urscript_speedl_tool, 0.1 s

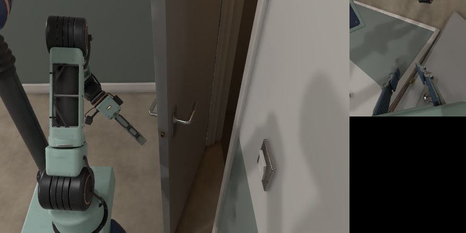R -127 888 742, 68 63 -37, -25 67 69, 54. Camera 1896, 0 72 69, 100 0 0

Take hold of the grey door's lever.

speedl(in_tool([-0.153, 0.110, -0.150, 0.04, -0.22, -0.65]), a=5)
rq_move(155)
